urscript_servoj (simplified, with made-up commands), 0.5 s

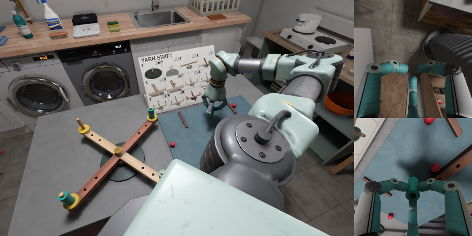R joints 98 111 -115 100 -122 87 -10, 199 -642 80, 0 0 -100, -91 42 0, 21, tips 0 -19 132, 16 9 132, -16 9 131. L joints 119 65 -105 123 -111 114 -69, 381 317 295, 0 0 -100, 3 -100 0, 22, tips 0 19 133, 17 -10 133, -16 -9 133. Torso joints 451. Base. Head -61 47. Camera 62 -71 637, 33 -59 -73, -87 -49 0
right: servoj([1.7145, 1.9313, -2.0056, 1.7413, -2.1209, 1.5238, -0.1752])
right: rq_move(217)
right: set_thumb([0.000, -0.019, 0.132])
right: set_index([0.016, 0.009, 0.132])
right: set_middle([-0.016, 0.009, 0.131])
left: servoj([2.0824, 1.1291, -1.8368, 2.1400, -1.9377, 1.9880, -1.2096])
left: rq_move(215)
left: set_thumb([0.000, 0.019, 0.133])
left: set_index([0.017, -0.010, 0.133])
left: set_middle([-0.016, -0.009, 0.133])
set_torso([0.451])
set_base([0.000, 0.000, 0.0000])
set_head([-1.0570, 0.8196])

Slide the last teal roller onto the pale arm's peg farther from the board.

right: servoj([1.6746, 1.7511, -1.7465, 1.8956, -2.1845, 1.8203, 0.0096])
right: rq_move(243)
right: set_thumb([0.000, -0.016, 0.130])
right: set_index([0.010, 0.006, 0.128])
right: set_middle([-0.010, 0.006, 0.128])
left: servoj([2.0824, 1.1286, -1.8368, 2.1389, -1.9375, 1.9880, -1.2103])
left: set_index([0.017, -0.009, 0.133])
left: set_middle([-0.016, -0.010, 0.133])
set_base([0.000, 0.000, -0.0001])
